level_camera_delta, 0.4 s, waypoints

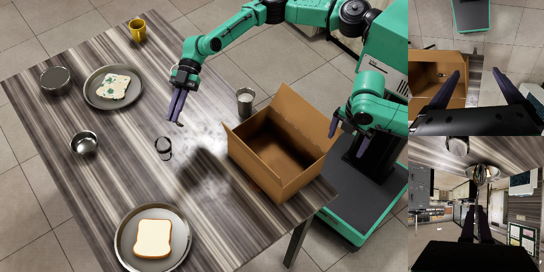R -145 965 722, -33 37 -87, 93 -5 -38, 7. L 335 967 615, 0 100 0, 71 0 -71, 80. Camera 1191, -4 83 56, 100 5 0

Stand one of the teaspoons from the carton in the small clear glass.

R441539493486523513493 L500500500500500500500
